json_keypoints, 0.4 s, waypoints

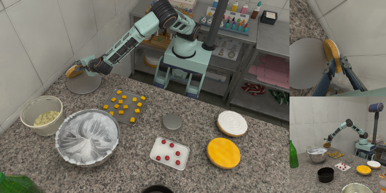R 401 -513 1006, -31 -80 -52, -19 -48 86, 17. Base. Camera 1096 137 1784, -61 -22 -76, -37 93 3
{"arm": {"points": [438.9, -417.7, 1067.8, 404.6, -504.5, 990.1, 397.7, -522.2, 1021.6]}, "base": [0.0, 0.0, 0.000]}

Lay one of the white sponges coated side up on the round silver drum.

{"arm": {"points": [458.7, -367.4, 1010.6, 421.5, -461.5, 943.6, 416.1, -475.8, 976.6]}, "base": [0.0, 0.1, 0.000]}
